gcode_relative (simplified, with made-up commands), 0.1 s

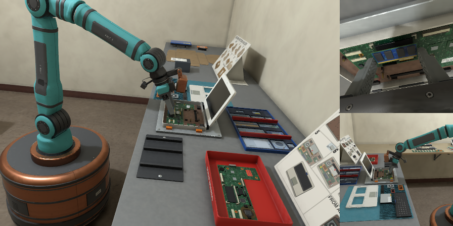R 440 524 35, 15 40 -90, -93 36 0, 67. Camera 1367 155 478, -84 33 -43, 32 94 9

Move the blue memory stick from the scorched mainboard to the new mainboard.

G91 G1 X0.3 Y-0.2 Z-4.5 A0.0 B0.0 C0.0 S63.1
